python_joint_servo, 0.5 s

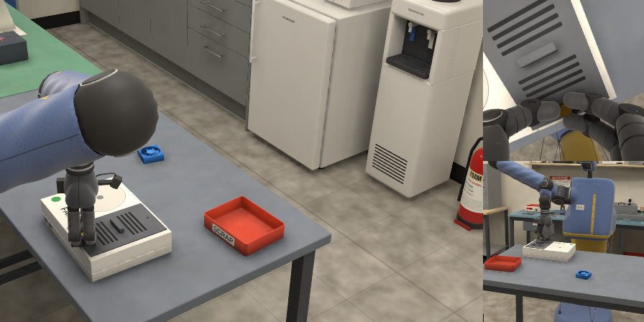R joints 127 43 -123 136 -67 14 -61, 547 -216 68, 0 0 -100, -52 -85 0, 3, tips 0 -16 158, 15 9 159, -15 10 159. Torso joints 628. Camera 14 -1387 1020, 55 66 -51, 79 -62 5
arm.servo_j([2.220, 0.758, -2.149, 2.369, -1.178, 0.244, -1.068])
arm.gripper.move(0.003)
arm.move_thumb(0.000, -0.016, 0.158)
arm.move_index(0.015, 0.009, 0.159)
arm.move_middle(-0.015, 0.010, 0.159)
torso.move(0.628)

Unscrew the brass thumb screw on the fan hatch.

arm.servo_j([2.234, 0.752, -2.165, 2.372, -1.165, 0.249, -2.009])
arm.gripper.move(0.000)
arm.move_thumb(0.000, -0.009, 0.155)
arm.move_index(0.015, 0.007, 0.157)
arm.move_middle(-0.015, 0.005, 0.156)
